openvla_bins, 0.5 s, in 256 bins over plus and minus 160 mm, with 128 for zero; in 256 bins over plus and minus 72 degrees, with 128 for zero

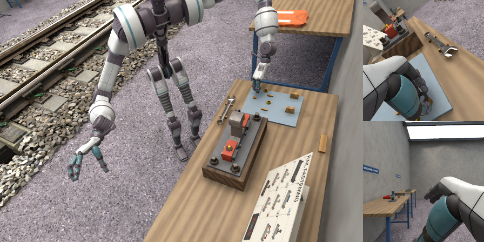R -411 236 1050, 25 96 -14, -70 8 -71, 119, tips 21 -14 152, 30 130 154, 6 130 155. L 519 -234 1581, 17 68 71, 48 -69 54, 24, tips 21 -35 153, 30 -78 154, 5 -82 154. Base. Camera 1112, -17 -68 -71

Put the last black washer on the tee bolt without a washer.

128 128 128 128 128 128 255 128 128 128 128 128 128 128 128 128 116 135 107 123 124 122 20 128 128 128 128 128 128 128 128 128 128 128 128
